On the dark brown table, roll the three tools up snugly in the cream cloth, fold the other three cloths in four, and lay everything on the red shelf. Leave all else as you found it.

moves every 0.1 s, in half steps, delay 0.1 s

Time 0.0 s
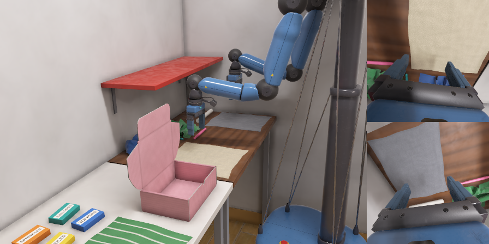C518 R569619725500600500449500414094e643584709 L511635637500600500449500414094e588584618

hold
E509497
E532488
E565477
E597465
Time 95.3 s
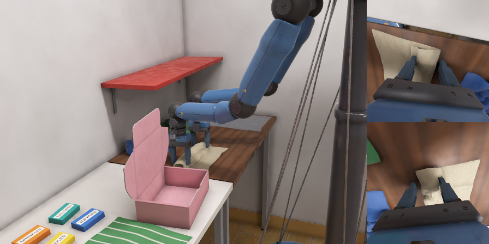C518 R516657641505600497591495458058e590581627 L492656593503600495409505542058e551580547

hold
hold
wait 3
R502500499502500499495 L504502498500500500495
R504500500502500499490 L504504498500500500489
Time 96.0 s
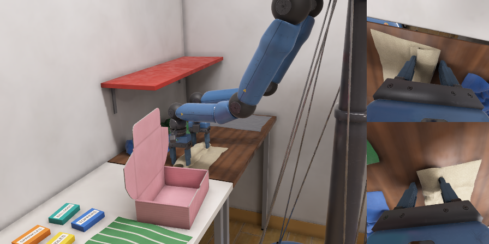C518 R516657641505600498591495458058e589581627 L492657593503600495409505542058e551580547

L504502498
R502500499500500500494 L505500496500500500484
L505500497
R500500500500500500494 L504500498500500500490
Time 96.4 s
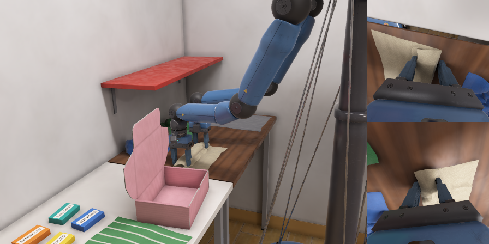C518 R516657641505600498591495458043e590581627 L493657593503600495409505542047e552580547

R500500500 L504500498
R500500500500500500495 L504500498500500500494
R502500499 L505500497
hold
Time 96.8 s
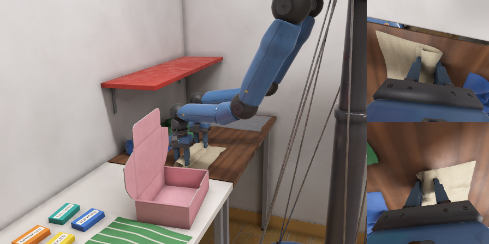C518 R516657641505600498591495458032e590581627 L494657593503600495409505542034e552581546

hold
R500500500500500500490 L504504498499500498490
R500500500500500500490 L504502498499500498490
R500500500500500500490 L501504497500500500490
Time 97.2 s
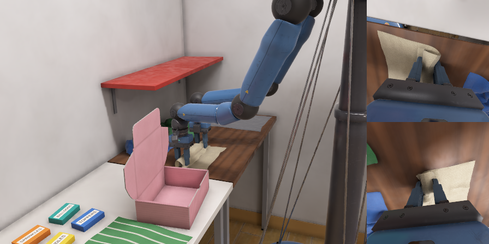C518 R517657641505600498591495458028e590581627 L494657592504600495409505541028e553581546

R498500501500500500490 L499504498500500500490
R498500501500500500490 L497504499500500500490
hold
L500506500
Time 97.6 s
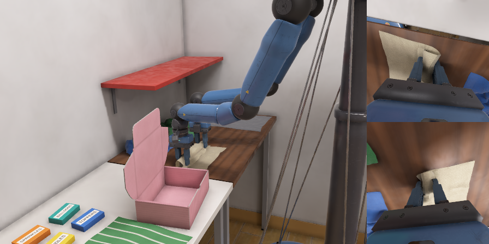C518 R517657641505600498591494458027e590581627 L494656592504600495409505542027e553581546

hold
hold
hold
hold
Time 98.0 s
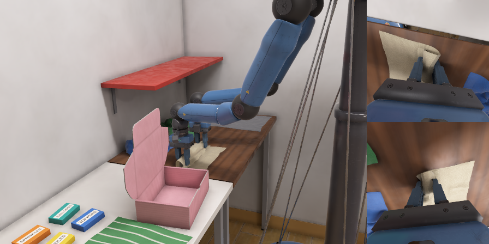C518 R517657641505600498591494458027e590581627 L494656592503600495409505541027e553581546

hold
R497502499
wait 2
R498500501501500502500 L499504498
R498498501502500504500 L500502500501500502500
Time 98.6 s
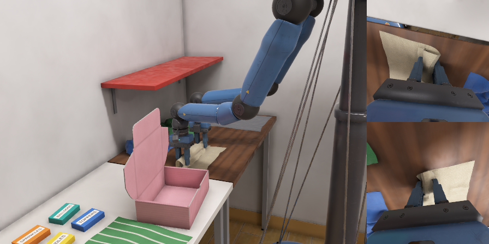C518 R517657641505600498591495458028e590581627 L494656592503600495409505541027e553581546

R498496501503502505500 L500498500503500505500
R500494500505500511500 L500492500504500509500
R500492500508500516500 L502490499508500516500
R502492499510500522500 L502490499510502522500
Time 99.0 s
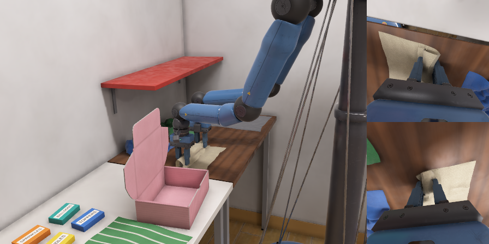C518 R516656641501600500591499458027e593583626 L494656592499600497409501541027e556583544

R502492499511500524500 L504492498511500524500
R502492499511500524500 L504492498511500524500
R502494499511500524500 L502494499511500524500
R500494500511500524500 L500496500511502524500
